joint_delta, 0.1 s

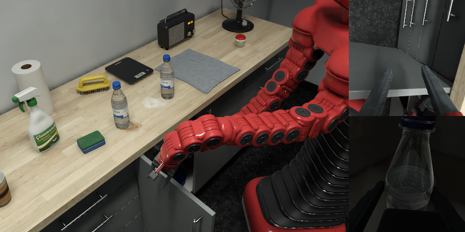R joints -21 12 2 6 -96 -10 112, 781 -112 615, 91 -24 -34, -26 -97 0, 80. L joints 30 32 -7 3 17 -31 -135, 776 320 896, 30 -19 -93, 80 -48 36, 52. Torso joints 559. Camera 733 1032 1797, -3 -76 -64, -100 4 -1

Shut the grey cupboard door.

R502498498502505500492500
